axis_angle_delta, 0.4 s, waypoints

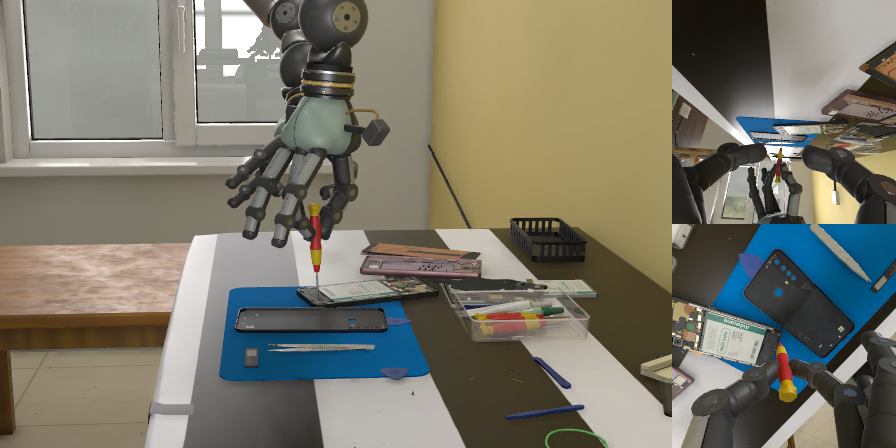R 348 34 799, -8 -6 -100, -73 -68 10, 5, tips 0 -12 144, 23 78 145, 0 11 146, -23 78 145. L 346 264 785, 0 -71 -70, 100 0 0, 29, tips 0 25 129, 23 -102 129, 0 -22 131, -23 -103 129. Base. Camera 307 -1061 1051, 6 97 -22, 100 -6 0

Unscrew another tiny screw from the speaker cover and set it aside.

right position: 0.1 -0.2 -0.3; rotation: -0.01 0.00 1.00 54.4; gripper: 0.0; thumb: 0.0 1.8 -0.8; index: 0.0 0.0 -0.1; middle: 0.0 -3.0 -1.8; ring: 0.0 0.0 0.0
left position: 0.1 -0.1 0.0; rotation: 0.99 0.07 -0.13 0.1; gripper: 2.9; thumb: 0.0 0.1 0.0; index: 0.0 0.0 0.0; middle: 0.0 0.0 0.0; ring: 0.0 0.1 0.1
